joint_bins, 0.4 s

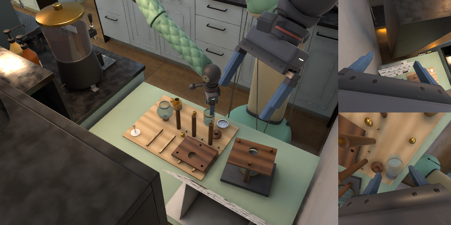R joints 85 30 -121 109 -108 60 -49, 635 -60 132, 0 0 -100, -71 -71 0, 75. L joints 124 -12 134 51 71 62 123, 1131 296 773, 56 -20 -81, -40 -91 -6, 110. Torso joints 901. Camera 1534 449 1164, -53 -46 -72, -60 80 -7

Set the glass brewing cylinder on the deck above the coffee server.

122 126 127 122 124 125 127 174 128 128 128 128 128 128 128 255 128
